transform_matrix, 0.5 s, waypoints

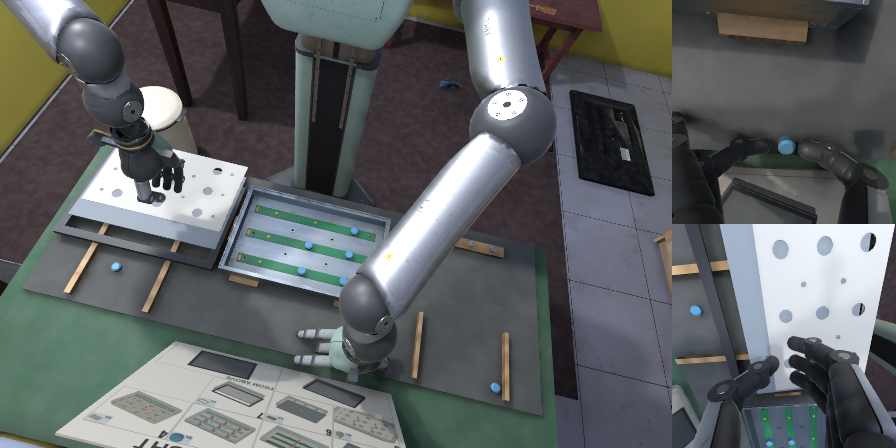R 450 -243 947, 1 0 -100, -100 0 -1, 10, tips 0 -15 145, 23 13 146, 0 13 146, -23 13 146. L 662 195 848, 1 1 -100, -1 100 1, 27, tips 0 24 129, 23 -102 129, 0 -21 130, -23 -98 133. Base. Camera 792 114 1608, -48 -1 -88, -21 97 11
right matrix: -0.004 -1.000 0.007 0.450 -1.000 0.004 0.004 -0.243 -0.004 -0.007 -1.000 0.947; gripper: 0.010; thumb: 0.000 -0.015 0.145; index: 0.023 0.013 0.146; middle: 0.000 0.013 0.146; ring: -0.023 0.013 0.146
left matrix: -1.000 -0.006 0.006 0.662 -0.006 1.000 0.012 0.195 -0.006 0.012 -1.000 0.848; gripper: 0.027; thumb: 0.000 0.024 0.129; index: 0.023 -0.102 0.129; middle: 0.000 -0.021 0.130; ring: -0.023 -0.098 0.133
base: 0.000 0.000 0.000

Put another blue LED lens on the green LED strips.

right matrix: -0.004 -1.000 0.007 0.450 -1.000 0.004 0.003 -0.243 -0.003 -0.007 -1.000 0.947; index: 0.023 0.014 0.146; middle: 0.000 0.014 0.146; ring: -0.023 0.014 0.147
left matrix: -1.000 -0.005 0.005 0.664 -0.005 1.000 0.005 0.196 -0.005 0.005 -1.000 0.854; gripper: 0.017; thumb: 0.000 0.019 0.129; index: 0.023 -0.102 0.130; middle: 0.000 -0.016 0.131; ring: -0.023 -0.103 0.129
